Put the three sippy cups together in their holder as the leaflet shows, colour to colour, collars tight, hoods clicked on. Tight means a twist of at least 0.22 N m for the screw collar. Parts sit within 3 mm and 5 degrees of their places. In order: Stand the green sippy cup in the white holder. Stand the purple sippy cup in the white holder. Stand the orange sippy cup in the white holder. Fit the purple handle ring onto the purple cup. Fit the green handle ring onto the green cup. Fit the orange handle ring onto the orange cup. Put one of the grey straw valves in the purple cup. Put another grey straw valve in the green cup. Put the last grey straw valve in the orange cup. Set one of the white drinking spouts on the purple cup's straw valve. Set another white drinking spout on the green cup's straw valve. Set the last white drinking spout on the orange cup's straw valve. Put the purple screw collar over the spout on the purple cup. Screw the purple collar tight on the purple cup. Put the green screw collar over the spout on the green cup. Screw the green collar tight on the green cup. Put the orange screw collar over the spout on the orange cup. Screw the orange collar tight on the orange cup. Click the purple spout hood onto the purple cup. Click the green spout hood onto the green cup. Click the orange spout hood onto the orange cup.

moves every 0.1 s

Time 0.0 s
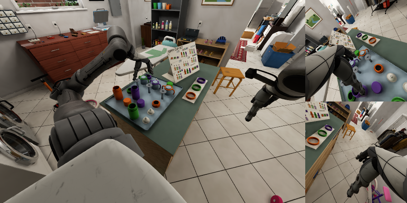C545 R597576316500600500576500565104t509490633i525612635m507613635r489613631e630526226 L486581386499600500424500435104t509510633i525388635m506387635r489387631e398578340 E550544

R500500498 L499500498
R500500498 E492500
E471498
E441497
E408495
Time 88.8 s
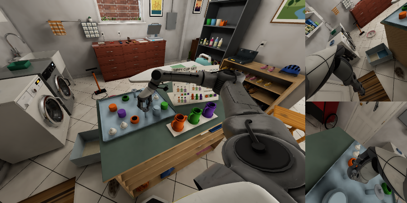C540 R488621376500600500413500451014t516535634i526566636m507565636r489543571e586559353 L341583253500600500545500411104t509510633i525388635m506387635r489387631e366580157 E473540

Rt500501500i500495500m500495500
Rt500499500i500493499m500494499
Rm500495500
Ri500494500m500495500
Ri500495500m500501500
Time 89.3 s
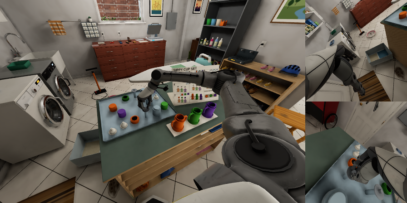C540 R488621376500600500413500451008t516534634i526558635m507558635r489544571e586560353 L341583253500600500545500411104t509510633i525388635m506387635r489387631e366580157 E473540

Ri500496500
Rt501508498i499499499m499497498r500500499
Rt501515496i498497498m499492497r500500497
Rt502520494i498494497m499490496
Rt502518494i498493497r500500497
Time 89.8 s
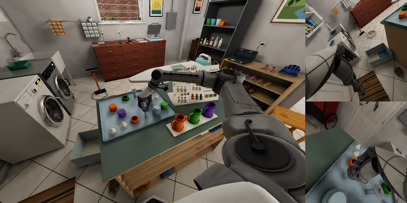C540 R488621376500600500413500451005t516536634i525557635m506557635r489544569e586559353 L341583253500600500545500411104t509510633i525388635m506387635r489387631e366580157 E473540

Rt501517495i498492497r500500497
Rt501517495r500500497
Rt501517495r500500497
R501501499t501517494r500501497
R502490500t501517494m500492496r500501497
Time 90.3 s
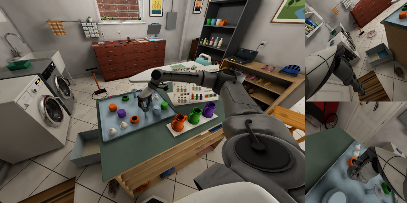C540 R488620376500600500413500451004t516537634i525558635m506557635r489544564e586559353 L341583253500600500545500411104t509510633i525388635m506387635r489387631e366580157 E473540

R502475500t501517494r500501497
R501457500t501516494i498491496r500501497
R502446499t501516494m499491496e500474500 Le499498501
R506441498t500516495r500501499e503469498
R514443497t500516495r500501499
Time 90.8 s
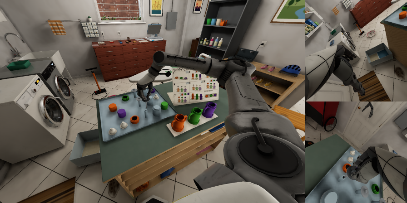C540 R490595376500600501413500451004t516537634i525557635m506556635r489546561e588548352 L341583252500600500545500411104t509510633i525388635m506387635r489387631e366580157 E473540

R531454493t500516495
R549469490t500517494i498492497
R559483488t500517494
R563492487t500517494
R564497487t500517495
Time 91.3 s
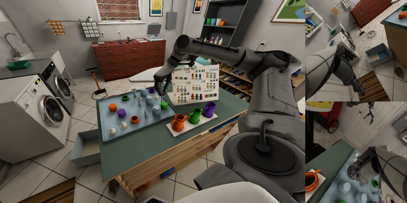C540 R517583370499600501413500451004t516537634i525558635m506556635r489546560e607538339 L341583252500600500545500411104t509510633i525388635m506387635r489387631e366580157 E473540

R563499489t500516495
R563499493t500516495
R564500496t500516495
R565500500t500516495
R565499504t500516495
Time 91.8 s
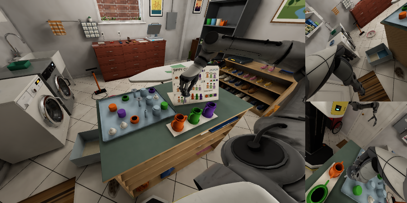C540 R550582369499600501413500451004t516537634i525558635m506556635r489546560e624528318 L341583253500600500545500411104t509510633i525388635m506387635r489387631e365580157 E473540

R564499508t499516494
R563500511t499516494
R562500515t499516494
R562500517t499516495
R562505518t499516495
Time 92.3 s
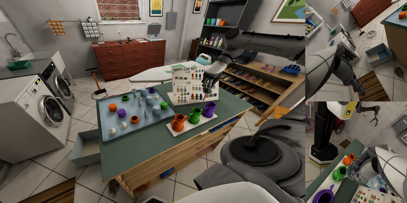C540 R584582376499600500413499451004t516537634i525558635m506556635r489546560e627523310 L341583253500600500545500411104t509510633i525388635m506387635r489387631e365580157 E473540

R559512517t499516495
R548528514t499516495
R534543509t499516495
R518549504t499516495
R507546501t499516494e497511510
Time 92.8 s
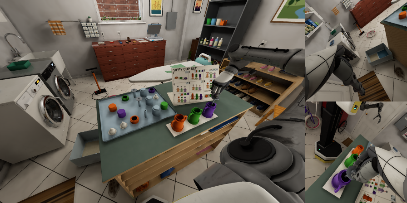C540 R602601382499600500413499451004t516537634i525558635m506556635r489546560e626530314 L341583253500600500545500411104t509510633i525388635m506387635r489387631e365580157 E473540

R502534499t499516494
R500520498t498516494
R500511497t498516495
R500505498t498516495
Rt498516495
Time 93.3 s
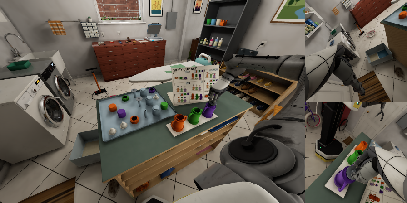C540 R602610382500600500413500451004t516537634i525558635m506556635r489546560e626533317 L341583253500600500545500411104t509510633i525388635m506387635r489387631e365580157 E473540

Rt498516495
Rt498516495
Rt498516495
Rt498516494
Rt498516494
Rt498516494
R499499499t497516495
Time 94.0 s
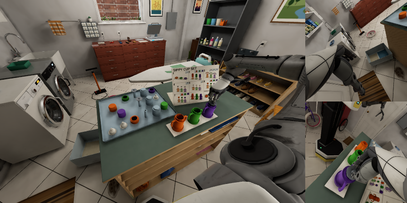C540 R602610382500600500413500451004t516537634i525558635m506556635r489546560e626533317 L341583253500600500545500411104t509510633i525388635m506387635r489387631e365580157 E473540

Rt497516495
Rt497516495
Rt497516495
Rt497516495
R500499498502500503500t497516494
R500499497505500507500t497516494
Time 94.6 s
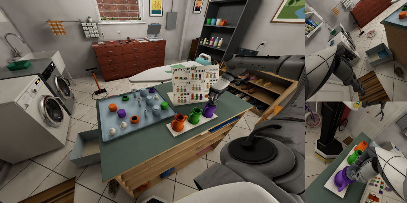C540 R602610382498600501413499451004t516537634i525558635m506556635r489546560e626532316 L341583253500600499545500411104t509510633i525388635m506387635r489387631e365580157 E473540

R500499497505500507500t497516494
R500500498t497516495
R500502499t497516495
R500504499t497516495
R500505499t496516495
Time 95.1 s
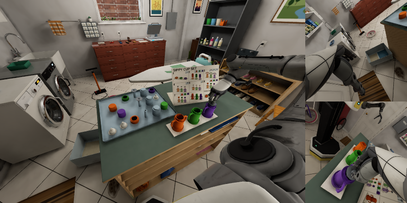C540 R601611382492600505413496451004t516537634i525558635m506556635r489546560e627532315 L341583253500600499545500411104t509510633i525388635m506387635r489387631e365580157 E473540

R500504499t496516495
R501504498t496516494
R500503498t496516494
R500501499t496516494
Rt496516494
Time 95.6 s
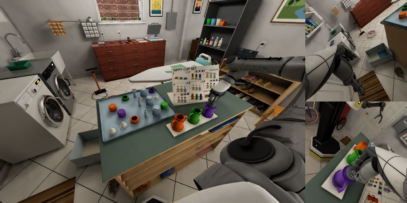C540 R602613382492600505413496451004t516537634i525558635m506556635r489546560e627532315 L341583253500600500545500411104t509510633i525388635m506387635r489387631e365580157 E473540

Rt496516495
Rt496513496i499494498m500493496
R500500499500499501500t499505499i500498499m500497499
Rt500499500i500501500m500501500
R500500499501499500500
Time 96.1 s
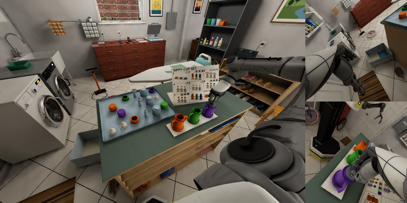C540 R601613382492600505413495450005t516536634i526558635m507557636r489546560e627533316 L341583253500600500545500411104t509510633i525388635m506387635r489387631e365580157 E473540

Rt500499500i499501500
Rt500499500m500501500
Rt500497500i500503500m500503500
Rt499493500i500509500m500509500r500499503
Rt499491500i500512499m500513499r500498506
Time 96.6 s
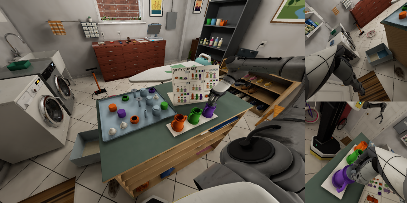C540 R601613382492600506414496450016t516532633i525565635m506564635r489546561e627532315 L341583253500600500545500411104t509510633i525388635m506387635r489387631e365580157 E473540

Rt498491501i500512500m500509500r500497507
Rt499493501i500506500r500498507
Rt499495501i500500501r500499505
Ri500497500m500499500r500500504
Ri500497500
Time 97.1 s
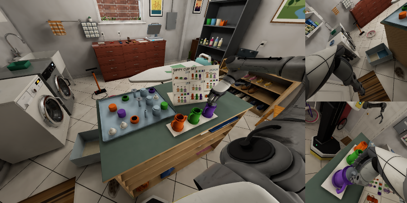C540 R601613382492600506414496450029t514525634i525571635m506570635r489543571e627532315 L341583253500600500545500411104t509510633i525388635m506387635r489387631e365580157 E473540

R500498500t500502500i501500500m500501500
R500487500t500505500i500499500m500500499
R494476500t501510498i500498499m500498498r500501498
R475473503499500500500t501503500i500501500m500501500r500501500
R456476506499500499500r500500501
